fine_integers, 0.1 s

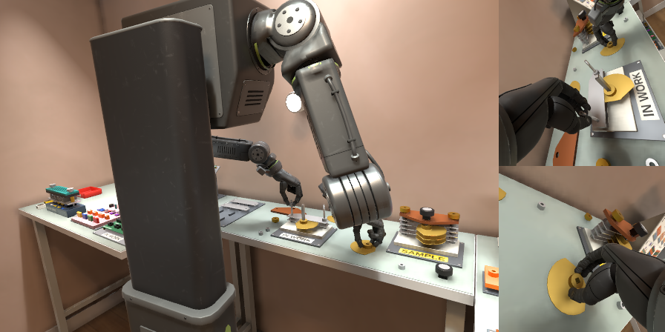R 338 -295 16, 0 0 -100, 60 -80 0, 26, tips 13 20 104, 20 56 106, 5 59 105, -9 34 56, -18 33 50. L 409 -43 87, 0 0 -100, -38 93 0, 6, tips 12 -30 104, 20 -49 105, 5 -49 105, -8 -36 47, -18 -35 43. Base. Camera -497 -403 425, 85 48 -20, 47 -88 -8
33812,-29502,1565,-29788,-9960,-30,2556,1286,1952,10437,2036,5632,10580,539,5902,10532,-873,3379,5582,-1811,3281,5008,40940,-4340,8741,-6010,30835,43,622,1198,-2997,10389,2011,-4856,10503,481,-4902,10509,-849,-3590,4664,-1824,-3488,4261,0,0,0

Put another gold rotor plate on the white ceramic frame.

33799,-29545,1529,-29798,-9951,-35,640,1277,2267,10437,2036,4932,10580,539,5402,10532,-874,3377,5588,-1787,3284,5015,40939,-4370,6380,-6024,30823,19,0,1272,-4225,10002,1884,-4262,10298,535,-4392,10303,-865,-3544,4696,-1791,-3488,4263,0,-1,-2
